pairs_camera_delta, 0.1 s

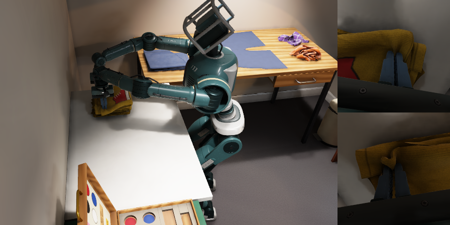R -383 -117 1771, -6 78 62, 97 -9 20, 6. L -347 -33 1670, -3 79 61, -98 11 -19, 2. Base. Camera 1100, 4 -78 -63

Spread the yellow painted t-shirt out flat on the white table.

R: position x=+3 y=-6 z=-4 rotation rx=+0.0 ry=+0.0 rz=-0.1 grip=-1 | L: position x=+2 y=-6 z=-5 grip=+1 | base forward=+0 left=+0 turn_left=+0.0
